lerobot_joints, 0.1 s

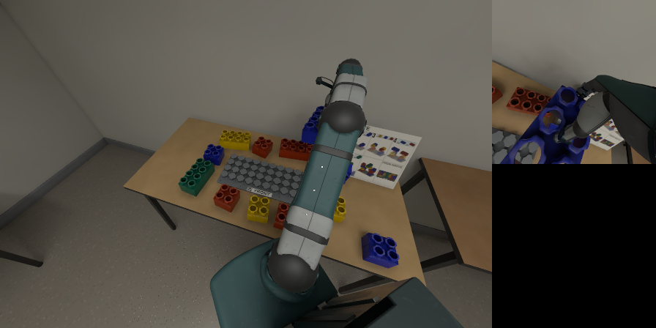R joints 49 44 53 56 11, 536 -508 372, -3 21 -98, 53 -83 -19, 83, tips 15 -1 125, 21 97 126, 4 97 125. Torso joints 627. Base. Camera 11 141 856, 60 -27 -75, -41 -91 0
{"j1.pos": 48.6, "j2.pos": 44.3, "j3.pos": 53.4, "j4.pos": 56.0, "j5.pos": 10.6, "grip.pos": 86, "thumb_x.pos": 14.9, "thumb_y.pos": -0.9, "thumb_z.pos": 124.6, "index_x.pos": 20.7, "index_y.pos": 96.6, "index_z.pos": 125.9, "middle_x.pos": 3.7, "middle_y.pos": 97.2, "middle_z.pos": 125.5, "t1.pos": 626.6, "forward.pos": 0.0, "left.pos": 0.0, "turn_left.pos": 0.0}

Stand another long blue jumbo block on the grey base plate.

{"j1.pos": 48.4, "j2.pos": 44.7, "j3.pos": 52.7, "j4.pos": 56.5, "j5.pos": 10.8, "grip.pos": 71, "thumb_x.pos": 15.2, "thumb_y.pos": 15.0, "thumb_z.pos": 125.6, "index_x.pos": 21.1, "index_y.pos": 84.9, "index_z.pos": 126.6, "middle_x.pos": 3.9, "middle_y.pos": 90.6, "middle_z.pos": 125.4, "t1.pos": 626.6, "forward.pos": -56.6, "left.pos": -2.6, "turn_left.pos": 5.7}
